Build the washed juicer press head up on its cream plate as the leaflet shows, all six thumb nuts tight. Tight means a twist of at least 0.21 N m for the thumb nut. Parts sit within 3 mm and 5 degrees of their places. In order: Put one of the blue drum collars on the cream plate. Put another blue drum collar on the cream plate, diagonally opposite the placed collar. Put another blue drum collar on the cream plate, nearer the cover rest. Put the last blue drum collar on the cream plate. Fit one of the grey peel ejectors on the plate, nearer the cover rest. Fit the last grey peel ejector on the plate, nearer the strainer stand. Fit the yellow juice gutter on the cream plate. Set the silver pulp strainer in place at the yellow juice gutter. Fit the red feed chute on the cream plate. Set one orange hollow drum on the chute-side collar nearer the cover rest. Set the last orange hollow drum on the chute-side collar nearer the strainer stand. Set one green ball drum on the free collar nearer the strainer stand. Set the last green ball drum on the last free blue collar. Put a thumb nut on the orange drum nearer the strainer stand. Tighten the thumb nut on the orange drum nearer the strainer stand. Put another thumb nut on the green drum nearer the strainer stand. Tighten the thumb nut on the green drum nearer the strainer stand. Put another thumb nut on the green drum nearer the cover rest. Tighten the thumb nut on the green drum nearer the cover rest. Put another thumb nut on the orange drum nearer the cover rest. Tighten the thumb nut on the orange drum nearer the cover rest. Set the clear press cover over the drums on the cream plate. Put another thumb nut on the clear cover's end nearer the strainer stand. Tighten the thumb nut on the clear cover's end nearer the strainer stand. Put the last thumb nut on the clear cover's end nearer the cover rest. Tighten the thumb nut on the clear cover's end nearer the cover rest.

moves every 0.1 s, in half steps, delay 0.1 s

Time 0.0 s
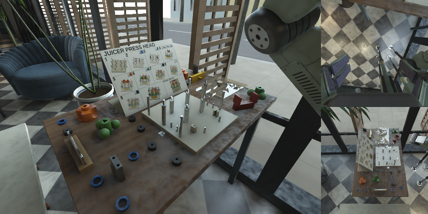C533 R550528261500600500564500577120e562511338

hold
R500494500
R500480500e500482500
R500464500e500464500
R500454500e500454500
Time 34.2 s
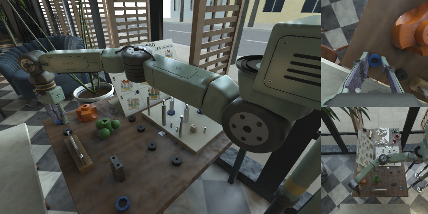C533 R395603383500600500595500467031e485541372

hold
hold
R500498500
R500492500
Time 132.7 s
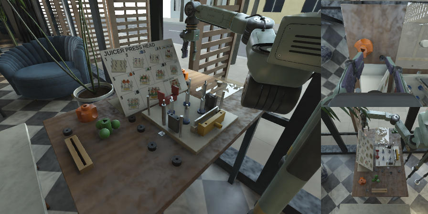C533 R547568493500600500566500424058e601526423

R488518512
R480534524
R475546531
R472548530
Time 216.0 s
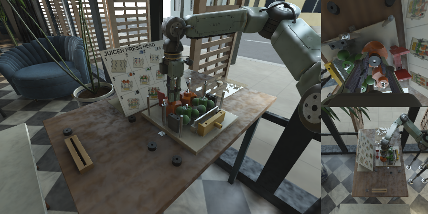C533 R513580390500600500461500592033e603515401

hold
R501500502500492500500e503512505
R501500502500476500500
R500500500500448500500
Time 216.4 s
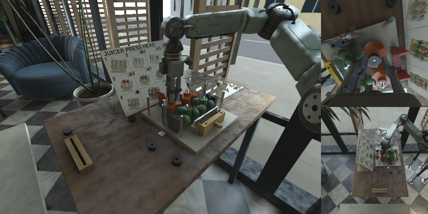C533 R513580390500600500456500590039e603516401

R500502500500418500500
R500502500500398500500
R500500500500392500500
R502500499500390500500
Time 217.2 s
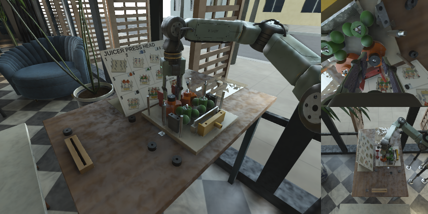C533 R513580390500600500406500467039e602528405

R500500500501392502500
R500500500500392500500
R500502500502392499500e497496499
R497500499502392499500
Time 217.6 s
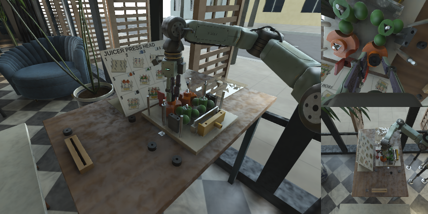C533 R513580391500600500460500408039e601534407

R500498500500392500500
R500500500500390500500e506496499
R500502500500392500500e505486497
R500500500500390500500
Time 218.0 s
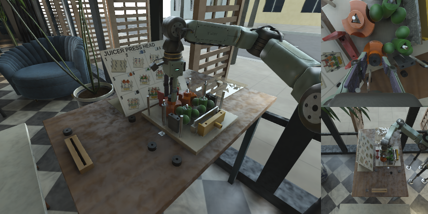C533 R513580391499600500539501408039e601534407

R500500500500390500500
R500500500500392500500e502496499
R500500500500394500500e501488497
R500498500500390500500
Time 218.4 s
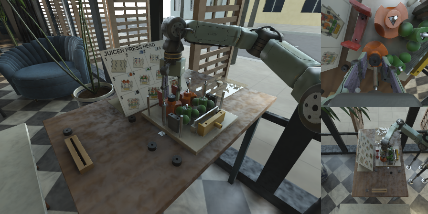C533 R513580390499600500594500465039e601534407

R500500500500390500500e500500500
R500502500500408500500e505486497
R500502500500436500500
R500502500500464500500
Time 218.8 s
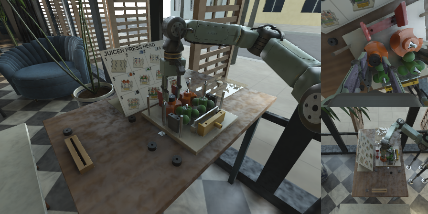C533 R513580390499600499593501537039e601533406

hold
hold
R500498500500500500500
R500500500500500500481
R500500500
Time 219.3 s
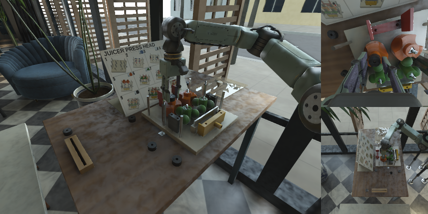C533 R513580390500600499588501547039e601534406

hold
hold
hold
hold
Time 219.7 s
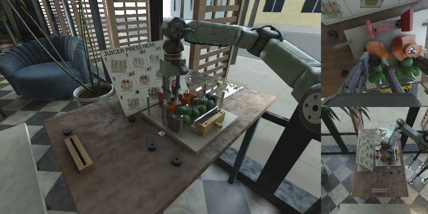C533 R513580390500600499589501547030e601533406

hold
hold
R500500500500508500500
R500500500500524500500
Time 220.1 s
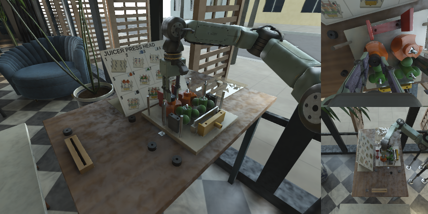C533 R513580391500600499589501546030e601533406

R500500500500550500500
R500500500500580500500
R500500500500598500500
R500500500500606500500
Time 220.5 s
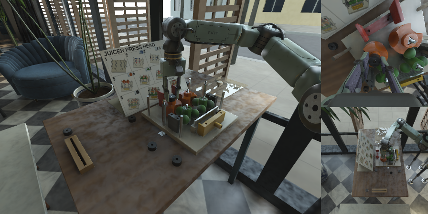C533 R513580391499600499599501512030e602531406

R500500500500608500500
R500500500500604500500
R498500501500602500500
R498500501500606500500
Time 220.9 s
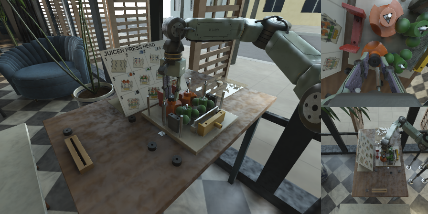C533 R513580390499600500578501438029e603525404

R498500501500606500500e498490496
R500498500500606500500e498502501
R500498500500604500500
R500498500500606500500e498500501
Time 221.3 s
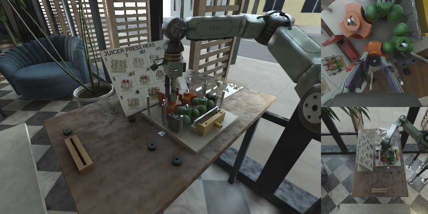C533 R513580390499600500511500401029e603522403

R500498500500606500500
R500498500500606500500e497498499
R500498500500608500500e498504501
R500498500500606500500
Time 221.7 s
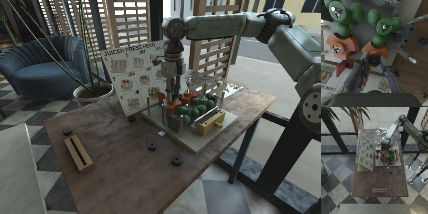C533 R513580390500600500437500422029e603520403

R500498500498606501500e498502501
R500498500498604501500e499508503
R500498500498604501500e501494497
R500498500500606500500e498504501
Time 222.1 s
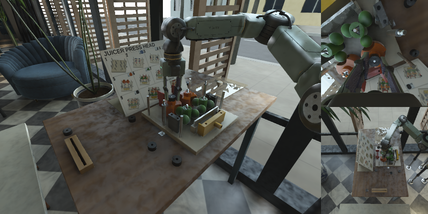C533 R513580390500600500401500490029e603521403

R500498500500592500500
R500498500500570500500
R500498500500542500500
R500498500500518500500
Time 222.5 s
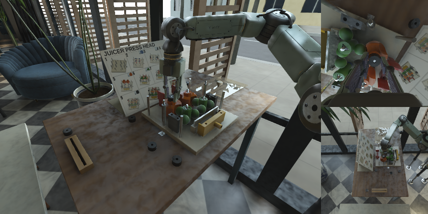C533 R513580390500600500414500552030e603520403

hold
hold
R501498502500518500500e500500500
R503498501500534500500
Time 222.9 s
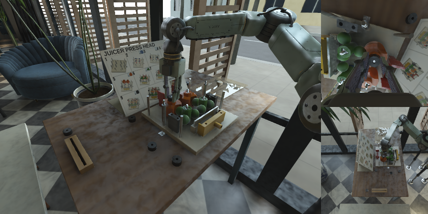C533 R513580390500600500418500558029e603519402

R502498499500540500500
R502498499500536500500
R499498498499522498500
R499498498499510498500
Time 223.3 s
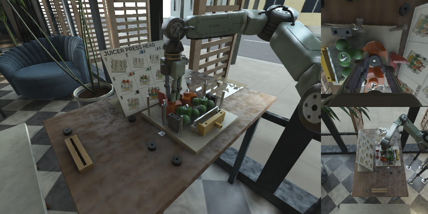C533 R513580391499600500435500576030e603517402

hold
hold
R499498498500502500515
hold
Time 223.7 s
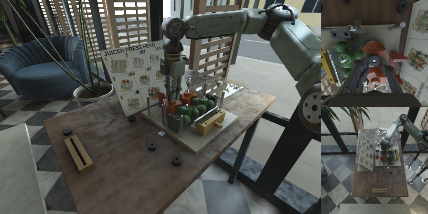C533 R513580391500600500438500578029e603517401

hold
hold
hold
hold
